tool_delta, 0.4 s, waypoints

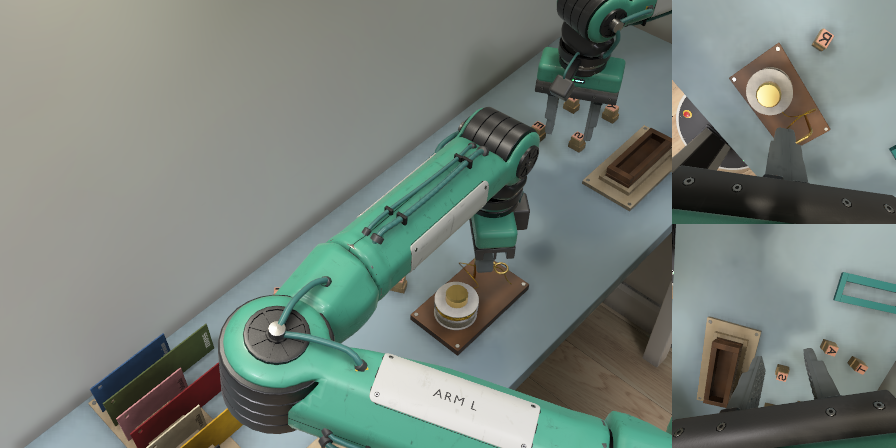R 281 888 935, -1 100 -1, -95 -1 33, 44. L 132 897 699, -1 100 0, -2 0 100, 0. Camera 1785, -5 76 65, 100 7 0

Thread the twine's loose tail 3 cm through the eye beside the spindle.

R500500500500501499500 L500500500500499500518
